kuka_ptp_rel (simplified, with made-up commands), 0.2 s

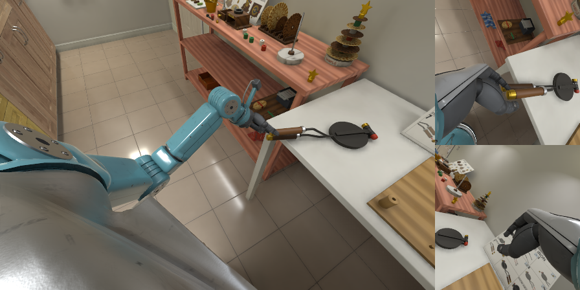R joints 51 24 -8 111 30 -80 8, 624 -241 290, 49 11 -87, 84 19 50, 12, tips 15 28 124, 15 67 126, 6 44 74. L joints 28 16 -10 103 35 -79 100, 570 150 66, 30 -86 -41, -49 -51 71, 19, tips 15 -23 124, 15 -71 126, 6 -43 74. Torso joints 274. Base. Head 38 52. Camera 140 46 521, 48 38 -79, 62 -79 0

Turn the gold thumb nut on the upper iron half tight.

R: GRIP(12.3)
L: PTP_REL {A1 0.39, A2 0.36, A3 0.21, A4 -0.74, A5 0.87, A6 0.11, A7 -0.88}
L: GRIP(19.4)
